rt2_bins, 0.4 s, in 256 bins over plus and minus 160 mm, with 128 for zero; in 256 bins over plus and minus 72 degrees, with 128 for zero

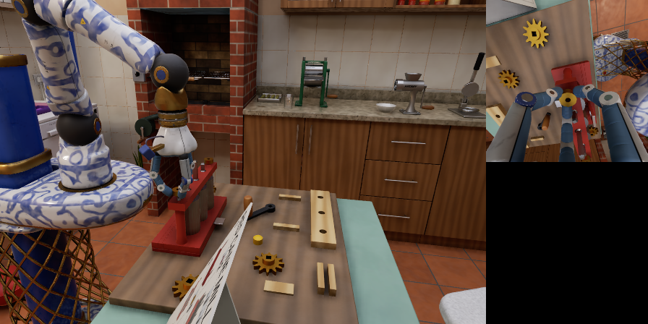R 419 -168 184, 1 0 -100, -74 68 -1, 22, tips 0 -16 146, 17 10 146, -18 11 146. Base. Camera 688 -783 496, -18 92 -35, 98 20 1

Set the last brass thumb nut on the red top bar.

0 128 128 121 128 128 128 243 128 128 128 128 128 128 128 128 128 128 128 128
